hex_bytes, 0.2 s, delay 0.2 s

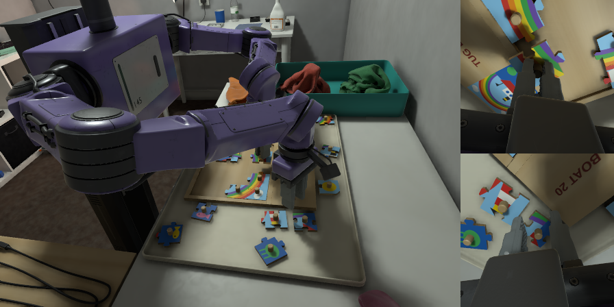R 97 476 470, -1 100 0, 72 0 70, 30. L 43 466 641, 1 100 1, -62 0 79, 11. Base. Camera 534, -6 58 81, 100 10 0

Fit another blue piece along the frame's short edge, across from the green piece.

7EE7FD80D800800800AEF80180480D7FB7F67E4ED1800800800
